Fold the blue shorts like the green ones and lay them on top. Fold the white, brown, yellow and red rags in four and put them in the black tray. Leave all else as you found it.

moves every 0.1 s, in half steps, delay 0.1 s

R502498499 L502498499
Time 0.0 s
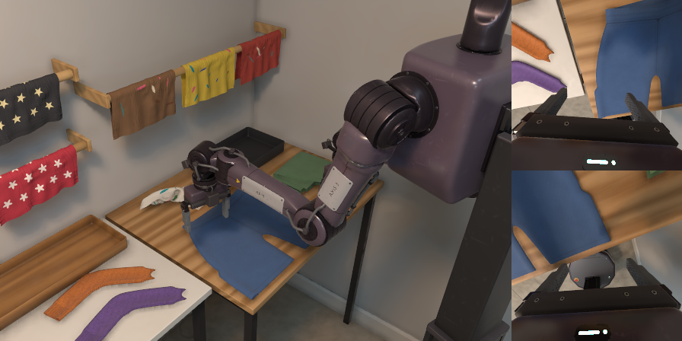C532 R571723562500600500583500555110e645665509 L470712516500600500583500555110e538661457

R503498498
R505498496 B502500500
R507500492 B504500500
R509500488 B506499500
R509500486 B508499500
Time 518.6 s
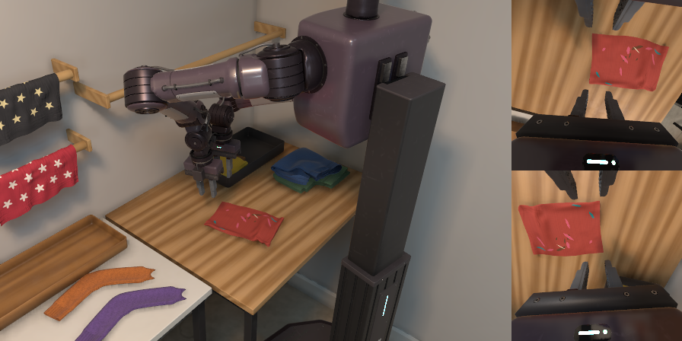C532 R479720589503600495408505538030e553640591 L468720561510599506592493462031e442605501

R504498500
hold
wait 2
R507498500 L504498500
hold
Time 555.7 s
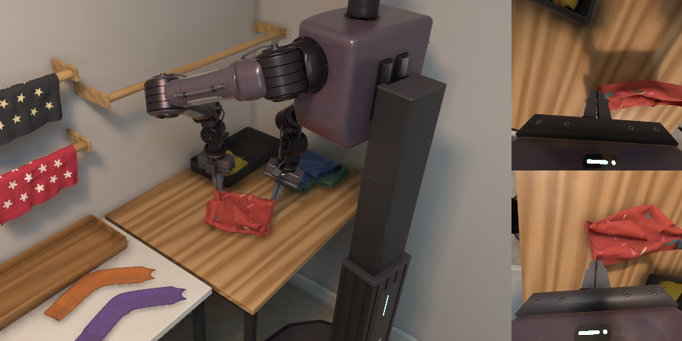C532 R521726565479598505410479538003e577632620 L475726579506600505592497461002e449616517

R502472496499500498500 L500474496
R501460494 L499460494501500502500
R504450491501500497500 L499448494
R502444492501500497500 L498444497501500502500
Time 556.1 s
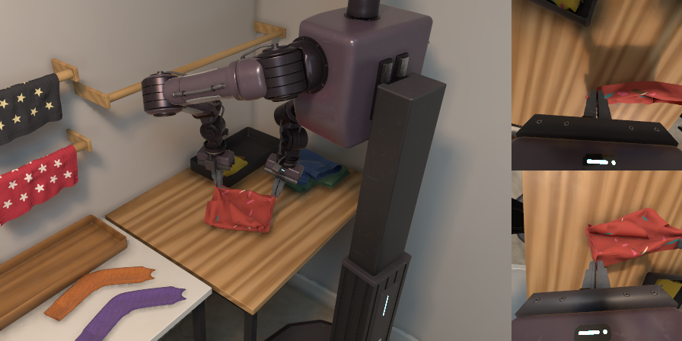C532 R521721564480598504410480538003e577631621 L475721579505600506592497461002e447614515

R501444494500500496500e479480504 L500446496499500503500
R502444496e470464509 L501444497499498503500
R503444498499502498500e468452513 L501444497501498502500
R503446501498500497500e470446512 L503446498501500502500
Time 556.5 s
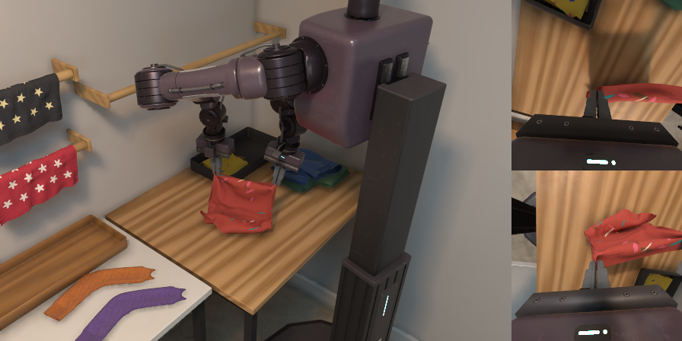C532 R521709563482598504409482538003e572626622 L474709578504600506592499461002e445608512

R504446502500500496500e472444512 L504444502500500504500
R505444504e475438513 L505444504500500504500
R506444506498500497500e482436513 L506444506
R507446507e490436513 L507444507501500502500e499470510
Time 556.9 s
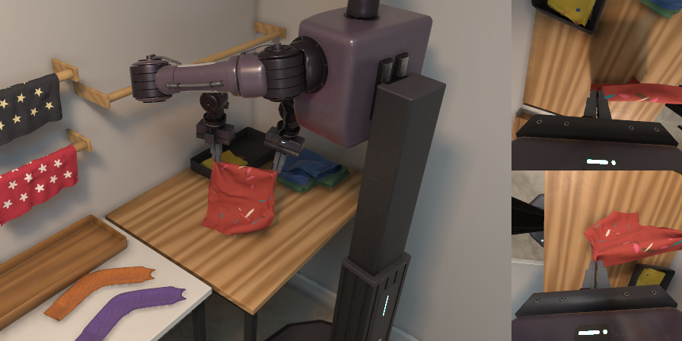C532 R521696563484599503409484539003e566614624 L474697578501600507592502462002e443603511

R508446509499500498500e493434511 L508444509500500504500e499460514
R508444509499500498500e496432509 L509444511e502454515
R508446509e502434508 L508448509e502450518
R508452509e504434507 L506452510e503450517
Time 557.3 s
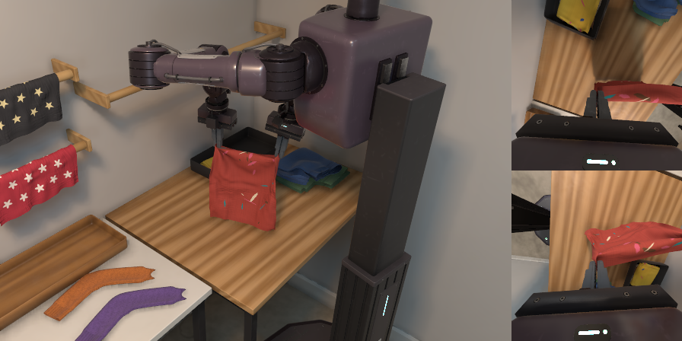C532 R522684566486599502409486539003e564599627 L475684580499600508592504461002e443594513

R505458509e506436506 L508458509e506456513
R504468507e508450505 L507468507e505466509
R505478504e504468500 L505478504e504476507
L503488501500500500500
